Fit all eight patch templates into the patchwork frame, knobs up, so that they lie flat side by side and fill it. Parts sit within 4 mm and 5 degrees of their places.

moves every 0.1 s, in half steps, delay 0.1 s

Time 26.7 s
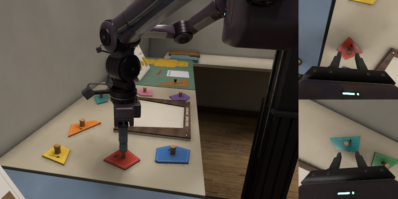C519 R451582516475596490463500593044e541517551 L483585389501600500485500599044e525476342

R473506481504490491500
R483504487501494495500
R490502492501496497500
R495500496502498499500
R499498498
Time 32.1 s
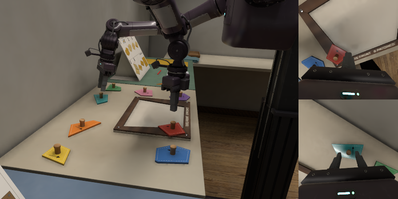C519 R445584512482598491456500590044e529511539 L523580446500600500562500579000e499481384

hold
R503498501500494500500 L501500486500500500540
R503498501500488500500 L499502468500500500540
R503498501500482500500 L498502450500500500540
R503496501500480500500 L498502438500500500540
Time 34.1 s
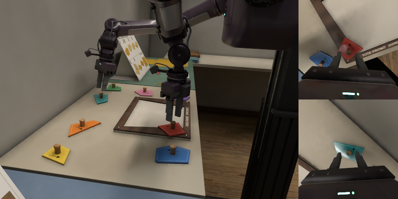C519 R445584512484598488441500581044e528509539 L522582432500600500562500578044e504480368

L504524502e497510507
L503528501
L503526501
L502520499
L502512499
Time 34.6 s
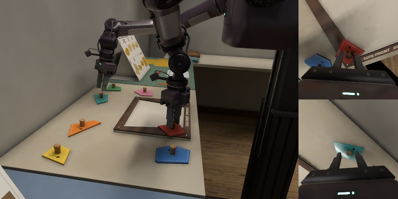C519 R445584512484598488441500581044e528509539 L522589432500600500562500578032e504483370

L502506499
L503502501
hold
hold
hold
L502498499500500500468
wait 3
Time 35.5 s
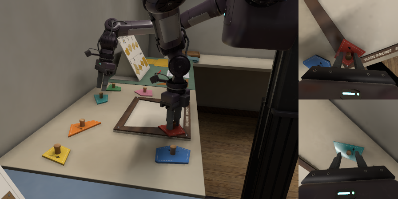C519 R445584512484598488441500581044e528509539 L522590432500600500562500578032e504484370

hold
hold
L503492501
L503480501
L501466506500502500500
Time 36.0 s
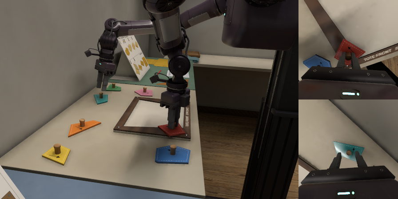C519 R445584512484598488441500581044e528509539 L522589432500600500562500578017e504484370

L504452514500508500500
L506456529500518500500e486474532
L510474548500528500500e478484557
L509492555500532500500e477494567
Re497498495 L508504553500532500500e481506562
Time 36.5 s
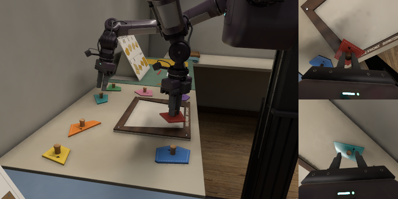C519 R445584512484598488441500581044e528509539 L523580438500600501572500570017e501479376

L507514540500524500500
L505528525500514500500
L505538509500508500500
L502534503
L502522499
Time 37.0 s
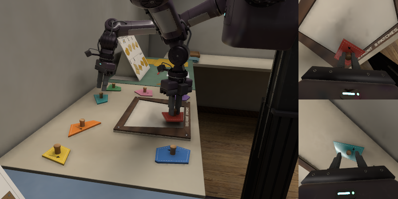C519 R445584512484598488441500581044e528509539 L525586448500600500584500554017e498483388

L503508498
hold
hold
hold
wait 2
R503506498 L501500502
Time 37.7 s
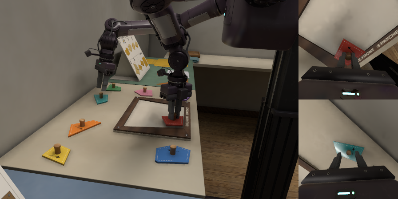C519 R445584512484598488441500581044e528509539 L525589448500600500584500554017e498485388

R502516499500500500488 L501502502
R503524501 L503506501
R503526501 L502508499
R503526498 L503506498
R503520498 L503506498
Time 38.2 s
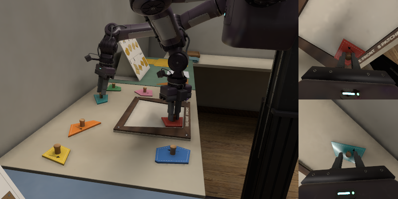C519 R445590512485598488441501581032e528510538 L524590448500600500584500554017e498486389

R502512499 L504506495
R504506500 L506502494
L505500497
hold
hold
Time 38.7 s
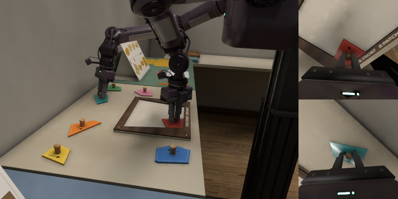C519 R445593512484598488441500581032e528511537 L525591447500600500584500554017e498487388

R502498499501500502468 L502500499500500500515
hold
hold
R504498500
hold
hold
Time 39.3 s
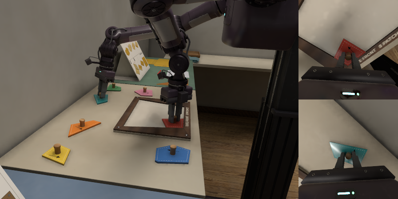C519 R445593512484598489441500581018e528512537 L525591447500600500584500554027e498487388

R504496500 L502496499500500500512
R504484500 L502482499
R503470498 L500468500
R511456496500504500500 L494460494500496500500e498468489
R525448492500508500500 L484458489500490500500e502468480
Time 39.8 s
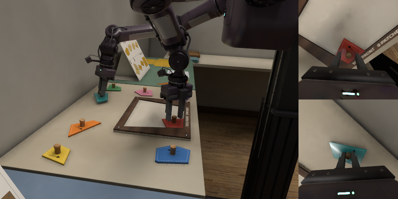C519 R445590512484598489441500581017e528511538 L525588447500600500584500554044e498485387

R544452483499512498500 L468472477500482500500e508476463
R561460478499516498500e526512531 L453488468500474500500
R580474471500522500500e533510543 L432496457500466500500
R597490463500526500500e535504551 L420498448500458500500
R610498458499528498500e530492550 L410498442500452500500
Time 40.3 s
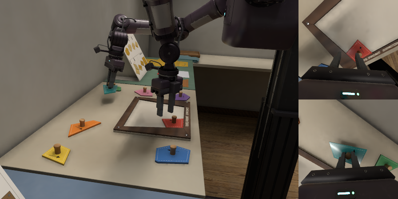C519 R458579507482598491453499588017e536514548 L513582440500600500571500570044e501478376

R614500458499530498500e522480545 L404498441500450500500
R609500461499530498500e512472535 L403498439498450501500
R596500466499526498500e500470523 L405500438498450501500
R575506474499520498500e495476512 L403500439500448500500
R556512481499516498500e494482506 L402498437501450502500
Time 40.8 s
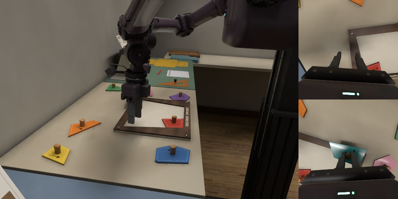C519 R487579496480598496478499598017e542509560 L487582424500600500531500595044e507476363

R537524487499510498500e494488501 L403498439499450503500
R522534494499506498500e493490500 L404500441498450501500
R511534498e492490498 L404498441500450500500
R504528500e492490498 L404498441500450500500
R503516501e495492499 L413500444498454501500
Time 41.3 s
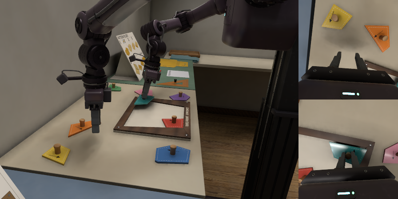C519 R495586493481598498487500599017e540506561 L459582406501600500482500598044e507477362

L426502453499460503500
L443504462499468503500
L458508472498476501500
L474508483498486501500
L488506491501492502500
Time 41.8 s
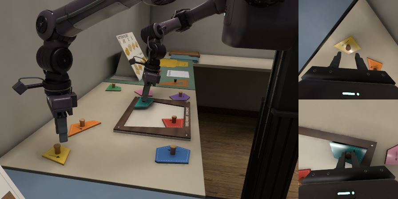C519 R496588493481598497487500599017e540504561 L439584394501600500449500586044e503482372

L496504498
L503500501
hold
hold
L503498501
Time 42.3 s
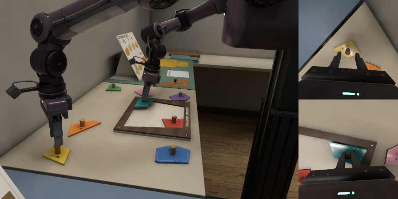C519 R496588493481598497487500599017e540504561 L437585393500600500446500584044e502483373

hold
R500500500
R501500502
hold
R501498502
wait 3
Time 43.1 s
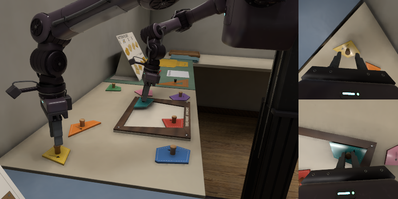C519 R495588493481598497487500599017e540505561 L437585393500600500446500584044e502483373

R503498501
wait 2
R503500501 L504506500
R504502502 L504516500498500501488
R504506502 L504522500
R503508501 L505526501500500500500
R503508501 L505526501
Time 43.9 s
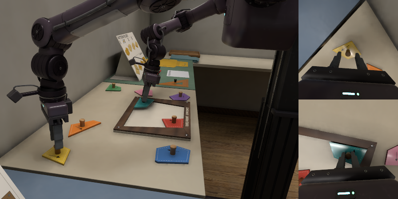C519 R495589494481598497487500599017e540505561 L437588393500600500446500584044e502485374

R501506502 L503520501
R500504504 L503512501
R500502504 L503504501
R502500503
R501500502500498500500 L504498500
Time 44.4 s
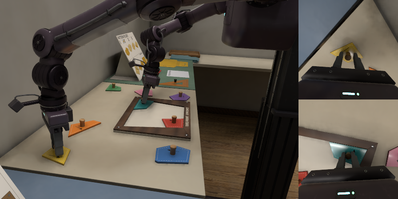C519 R495591494481598497487500599017e541505561 L437593393500600500446500584032e502488377

hold
hold
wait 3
L505496501
hold
hold
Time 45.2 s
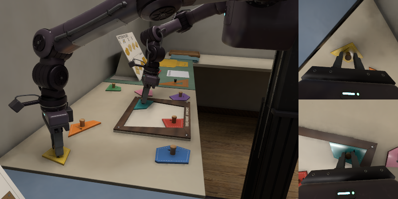C519 R495591494481598498487500599017e541505561 L437593393500600500446500584032e502488376

hold
R503500501500500500515 L504498502500500500468
hold
hold
hold
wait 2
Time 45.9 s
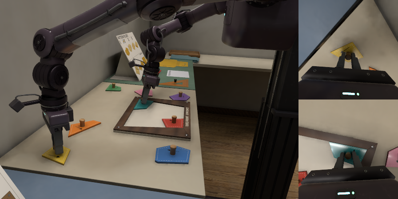C519 R495591494481598498487500599032e541505561 L437593393500600500446500584017e502488376

R503490501500500500512 L503490501
R503474501 L503478501
R501462506 L508462505500504500500
R502456515e497474511 L515450510500510500500
R502464531501500497500e498458520 L527448521500520500500
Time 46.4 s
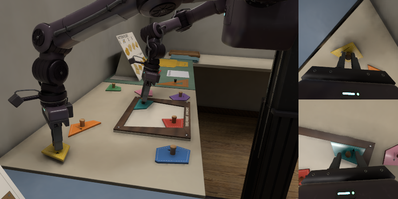C519 R495586495481598498486500599044e540504562 L438589393500600500447500585017e502486374

R505480548500500493500e508464525 L541456538500534500500e505464481
R503494568500500493500 L555468553500546500500e504468484
R504498586501500490500 L568482567499558498500e500480493
R505500599502500487500 L576492576499570498500e497488502
R505500606502500487500 L581498582500576500500e495486508
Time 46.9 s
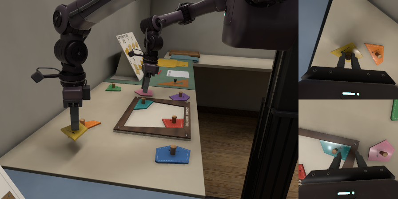C519 R496582510487599498486500599044e546496570 L449579405500600500481500598017e505477367

R506500604501500490500 L585498584500576500500
R505502595501502490500 L588500585500578500500
R504504577501502490500 L585498584502578499500
R504510558502500492500 L585498584502578499500e482490543
R503512540 L585498584500578500500e478488557
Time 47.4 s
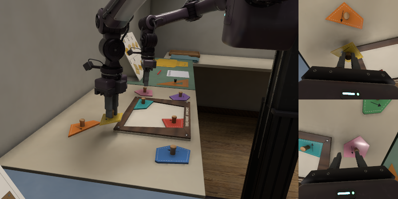C519 R496582537497600499487501599044e556491578 L473579428500600500553500585017e503474371

R503510524501500497500 L586500582500576500500e479496566
R503504512 L587500583500576500500e480498572
R502500503502500499500 L585498584500578500500e482496583
L584496583502578499500e487494587
L586498582502578499500
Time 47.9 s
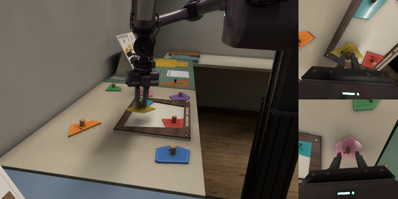C519 R497585543500600500487500599044e557491578 L496579452499600500597501525017e497471389

L586500582500578500500
L584498583500576500500
L581498577502572499500
L574498570502566499500e520496593
L563502558500556500500
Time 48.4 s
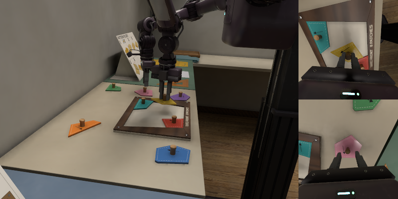C519 R497585543500600500487500599044e556491578 L519579475500600500588500453017e498471416

L547506544500542500500
L533516529502528499500
L518528515503518501500
L509534507e504540511
L505532501500502500500e500554496
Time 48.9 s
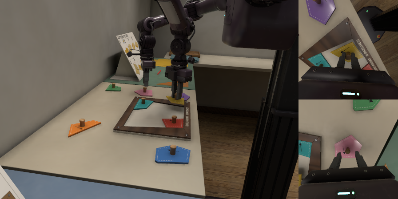C519 R497585543500600500487500599044e556491578 L531583487500600500565500424017e503473431

L502522496e500538496
L501510497e500518496
Le501506502
hold
L502500496
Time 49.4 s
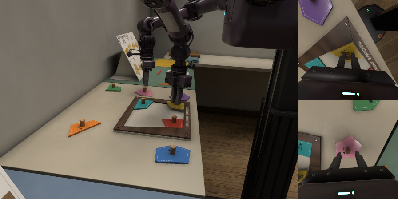C519 R497585543500600500487500599044e556491578 L531588487500600500564500423017e503481431

hold
hold
R501498495 L500500496
L499500494
hold
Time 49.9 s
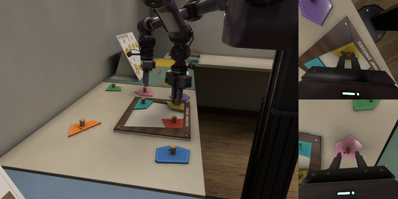C519 R497585543500600500487500599044e556491578 L531589487500600500564500423017e502481430

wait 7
L503498498
hold
L502498499
hold
hold
R501506497 L502500499500502500500
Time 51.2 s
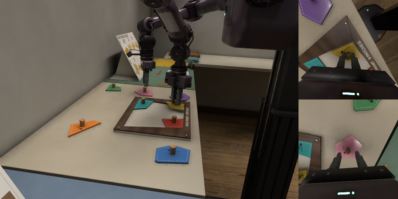C519 R497585543500600500487500599044e556491578 L531589487500600500564500423017e502481430

R501516497500500500488 L501504497
R501524497 L501506497
R501526497 L502506499
R501524497 L503506498
R502520499501500502500 L503506498
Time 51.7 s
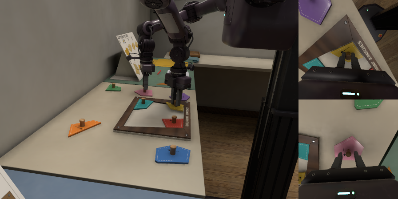C519 R496590543501600500487500599032e555493577 L530590487500600500563500423017e503482431

R503514498 L504504500
R503506498 L505502501e501516497
R501500497 L504502500
hold
hold
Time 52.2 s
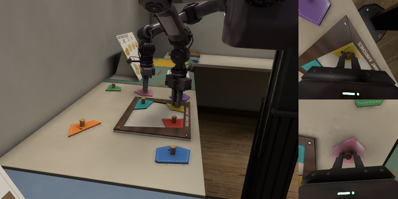C519 R496593543500600500487500599032e555495576 L531591487500600500564500423017e503484430

hold
R502498499500500500468 L502498499500500500515
hold
hold
hold
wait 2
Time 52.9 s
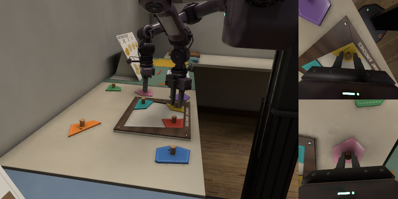C519 R496593543500600500487500599017e555495576 L531591487500600500564500423032e503484430

R501490497 L502492496500500500512
R501478497 L502476496
R504464495500496500500 L499464494500498500500
R506452490500488500500 L493458484500492500500
R506448483500476500500e495476503 L483464468500484500500
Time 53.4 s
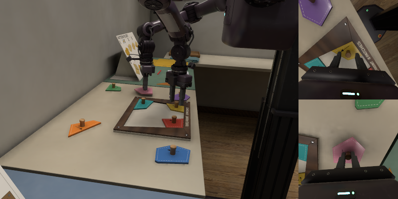C519 R496589542500600500485500599017e555493577 L531587487500600500564500423044e502482429

R509454472500462500500e486468499 L473480451500476500500
R513468460500446500500e481472495 L464492431500466500500
R514484450500432500500 L460498412500456500500
R517492443500422500500 L460500401500448500500
R520496439500414500500e470486485 L463500391500444500500
